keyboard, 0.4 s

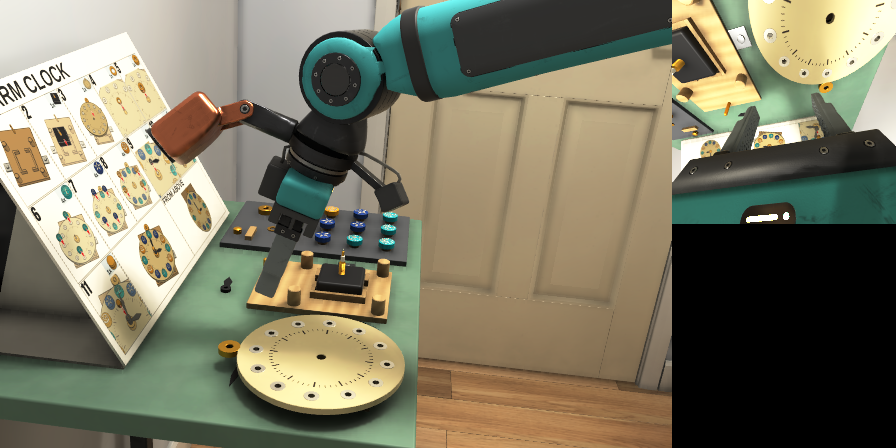R -44 355 715, -31 95 4, -12 1 -99, 70. Camera 439, 2 39 92, 100 -6 0

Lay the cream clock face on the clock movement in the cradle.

> a30 f26 s42 l6
